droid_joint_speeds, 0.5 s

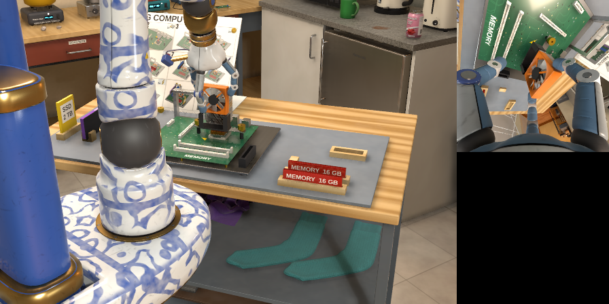R joints -54 3 -32 122 5 38 -3, 439 165 168, 26 14 -95, 89 35 30, 83, tips 0 -56 147, 41 21 148, -41 22 148. Torso joints 567. Base. Camera -520 -761 638, 67 61 -43, 67 -74 -2

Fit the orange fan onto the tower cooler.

[0.01, 0.04, 0.01, 0.04, 0.04, -0.06, -0.04, 0.52, 0.000, 0.000, 0.000, 0.000, 0.000, 0.000, 0.000, 0.000, 0.000, 0.000, 0.000, 0.000, 0.000]
